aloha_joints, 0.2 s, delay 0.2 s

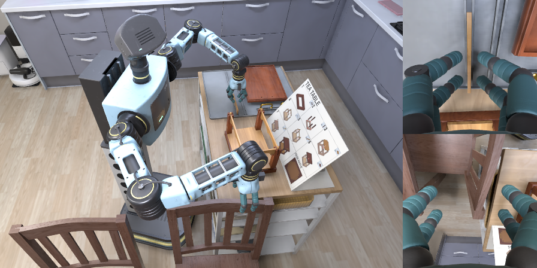R joints 106 56 -94 94 -81 98 105, 496 -280 221, 0 0 -100, -40 92 0, 79, tips 19 -48 131, 19 47 131, -19 48 131, -19 -48 132. L joints 106 89 -117 121 -96 80 52, 375 376 67, 1 0 -100, 94 34 1, 18, tips 18 17 131, 19 -17 131, -19 -17 131, -19 17 131. Torso joints 678. Base. Camera 475 -772 1076, -16 64 -75, 97 24 0
[1.844, 1.554, -2.036, 2.106, -1.673, 1.398, 0.904, 0.16, 0.018, 0.017, 0.131, 0.019, -0.017, 0.131, -0.019, -0.017, 0.131, -0.019, 0.017, 0.131, 1.848, 0.974, -1.639, 1.646, -1.407, 1.715, 1.839, 0.71, 0.019, -0.048, 0.131, 0.019, 0.047, 0.131, -0.019, 0.048, 0.131, -0.019, -0.048, 0.132, 0.678, 0.000, 0.000, 0.000]

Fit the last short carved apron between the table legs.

[1.789, 1.533, -2.067, 2.087, -1.711, 1.319, 0.922, 0.06, 0.018, 0.012, 0.131, 0.019, -0.011, 0.131, -0.019, -0.012, 0.131, -0.019, 0.013, 0.131, 1.848, 0.975, -1.639, 1.646, -1.407, 1.715, 1.840, 0.71, 0.019, -0.048, 0.131, 0.019, 0.048, 0.131, -0.019, 0.048, 0.132, -0.019, -0.048, 0.132, 0.678, 0.000, 0.000, 0.000]
